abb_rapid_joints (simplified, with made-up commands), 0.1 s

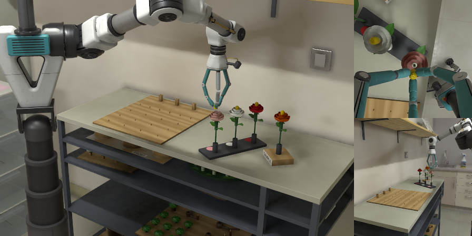R joints 55 146 -92 102 -64 64 17, 2 -681 217, 0 0 -100, -37 93 0, 10, tips 0 -12 199, 10 6 199, -9 6 199. Torso joints 442. Base. Camera -1778 -198 927, 91 -17 -39, -18 -98 1
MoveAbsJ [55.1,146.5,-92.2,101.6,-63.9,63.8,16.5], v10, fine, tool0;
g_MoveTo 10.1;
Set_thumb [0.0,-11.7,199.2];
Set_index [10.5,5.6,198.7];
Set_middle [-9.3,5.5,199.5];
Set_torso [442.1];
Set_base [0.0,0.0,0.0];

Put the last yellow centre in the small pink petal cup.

MoveAbsJ [55.8,146.2,-93.5,100.8,-64.2,63.3,15.7], v60, fine, tool0;
g_MoveTo 0.0;
Set_thumb [0.0,-6.0,197.7];
Set_index [4.1,1.1,196.0];
Set_middle [-1.7,0.3,196.5];
Set_base [0.1,-0.1,0.0];
